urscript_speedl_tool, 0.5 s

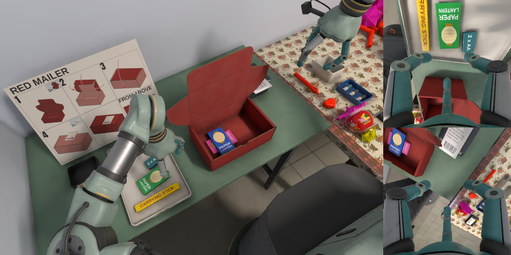R 316 455 521, -20 98 6, 86 15 49, 74, tips 0 -45 146, 39 23 146, -39 23 146. L -127 615 292, 1 100 0, -91 0 42, 71, tips 0 46 147, 37 -21 146, -37 -21 146. Base. Camera 707, -6 83 55, 100 8 0

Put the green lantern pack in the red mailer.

speedl(in_tool([0.000, -0.001, 0.000, 0.00, 0.00, 0.00]), a=5) # right
rq_move(122) # right
set_thumb([0.000, 0.000, 0.000]) # right
set_index([0.000, 0.000, 0.000]) # right
set_middle([0.000, 0.000, 0.000]) # right
speedl(in_tool([0.043, 0.035, 0.041, 0.01, 0.00, -0.04]), a=5) # left
rq_move(124) # left
set_thumb([0.000, -0.003, 0.000]) # left
set_index([0.007, -0.003, 0.000]) # left
set_middle([-0.007, -0.004, 0.000]) # left
set_base([0.000, 0.000, 0.000])
